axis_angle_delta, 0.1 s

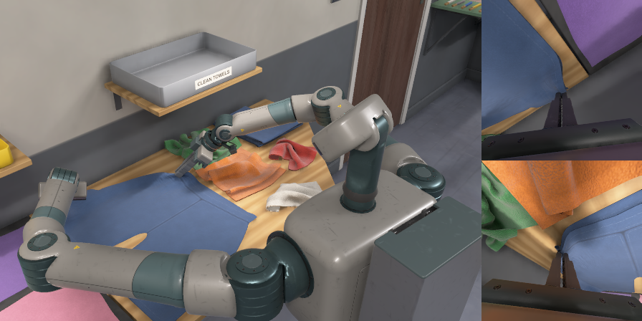R 832 -14 46, 46 47 -75, -80 58 -12, 6. L 883 378 70, 68 -7 -73, 31 93 20, 4. Base. Camera -395 611 1015, 67 -49 -56, -59 -81 0

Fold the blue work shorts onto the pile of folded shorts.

right position: -1.1 -0.3 2.1; rotation: -0.66 -0.73 -0.18 5.6; gripper: 0.7
left position: -2.1 -0.6 4.0; rotation: 0.75 -0.42 0.51 9.8; gripper: 0.6
base: 0.0 0.0 0.0
